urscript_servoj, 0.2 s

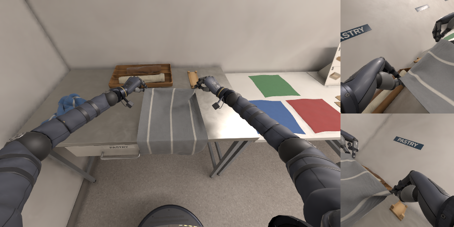R joints 48 36 -51 61 -16 22 71, 746 -195 963, 63 48 -61, 49 36 79, 0, tips 13 48 122, 23 49 125, 4 50 125, -13 47 122, -27 49 109. L joints 60 33 -72 65 -8 9 74, 750 109 962, 55 -44 -71, -55 44 -71, 0, tips 15 -38 126, 17 -51 126, 6 -45 62, -10 -43 56, -22 -42 51. Torso joints 728. Base. Head -3 49. Camera 128 -4 1437, 66 -3 -75, -5 -100 0
servoj([0.8290, 0.6268, -0.8963, 1.0678, -0.2838, 0.3846, 1.2394]) # right
rq_move(255) # right
set_thumb([0.013, 0.048, 0.122]) # right
set_index([0.023, 0.049, 0.125]) # right
set_middle([0.004, 0.050, 0.125]) # right
set_ring([-0.013, 0.047, 0.122]) # right
set_little([-0.027, 0.049, 0.109]) # right
servoj([1.0422, 0.5738, -1.2615, 1.1306, -0.1399, 0.1503, 1.2853]) # left
rq_move(255) # left
set_thumb([0.015, -0.038, 0.126]) # left
set_index([0.017, -0.051, 0.126]) # left
set_middle([0.006, -0.045, 0.062]) # left
set_ring([-0.010, -0.043, 0.056]) # left
set_little([-0.022, -0.042, 0.051]) # left
set_torso([0.728])
set_base([0.000, 0.000, 0.0000])
set_head([-0.0520, 0.8514])

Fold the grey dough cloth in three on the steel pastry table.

servoj([0.8637, 0.5592, -0.9226, 0.9475, -0.3002, 0.3615, 1.2287]) # right
set_thumb([0.018, 0.072, 0.110]) # right
set_index([0.019, 0.032, 0.118]) # right
set_middle([0.005, 0.042, 0.121]) # right
set_ring([-0.013, 0.048, 0.122]) # right
servoj([0.9976, 0.4790, -1.1836, 0.9888, -0.1570, 0.1683, 1.2243]) # left
set_thumb([0.019, -0.072, 0.110]) # left
set_index([0.023, -0.021, 0.109]) # left
set_ring([-0.010, -0.044, 0.056]) # left
set_little([-0.021, -0.042, 0.051]) # left
set_base([0.000, 0.000, -0.0001])
